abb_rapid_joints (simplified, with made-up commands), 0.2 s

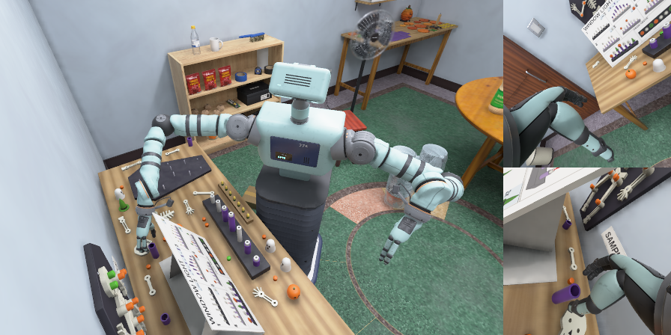R joints 52 92 -58 100 87 -42 37, 531 -432 93, 0 -1 -100, 100 10 0, 50, tips 13 8 105, 20 70 105, 5 71 105. L joints 17 77 21 124 117 -101 43, 420 349 251, 0 0 -100, -91 42 0, 81, tips 13 10 103, 18 -89 104, 3 -90 105. Torso joints 208. Base. Camera 981 124 957, -72 -25 -65, -31 95 -2
T_ROB_R: MoveAbsJ [51.7,91.9,-58.1,99.6,86.7,-42.1,36.8], v10, fine, tool0;
T_ROB_R: g_MoveTo 50.3;
T_ROB_R: Set_thumb [12.6,7.8,104.8];
T_ROB_R: Set_index [19.9,70.4,105.2];
T_ROB_R: Set_middle [5.3,70.9,105.4];
T_ROB_L: MoveAbsJ [16.6,76.5,21.3,124.2,117.4,-101.5,43.1], v10, fine, tool0;
T_ROB_L: g_MoveTo 80.6;
T_ROB_L: Set_thumb [12.7,10.3,103.3];
T_ROB_L: Set_index [17.8,-89.0,104.3];
T_ROB_L: Set_middle [3.4,-89.5,105.2];
Set_torso [208.3];
Set_base [0.0,0.0,0.0];

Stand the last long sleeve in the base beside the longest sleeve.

T_ROB_R: MoveAbsJ [51.2,91.3,-58.3,99.4,85.6,-41.5,37.2], v20, fine, tool0;
T_ROB_R: g_MoveTo 43.5;
T_ROB_R: Set_thumb [12.6,12.8,104.8];
T_ROB_R: Set_index [19.9,64.4,105.2];
T_ROB_R: Set_middle [5.3,64.9,105.4];
Set_base [0.1,0.1,0.0];
